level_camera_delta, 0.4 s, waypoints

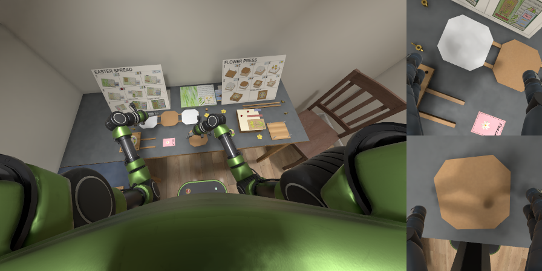R -28 793 361, -11 98 17, 97 7 25, 126, tips 0 -75 146, 12 74 147, -12 74 147. L -352 719 438, -13 88 46, 91 -8 41, 126, tips 0 75 145, 12 -74 147, -12 -74 147. Base. Camera 851, 0 91 41, 100 0 0

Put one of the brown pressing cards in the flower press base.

R493542505481500486500 L500500500
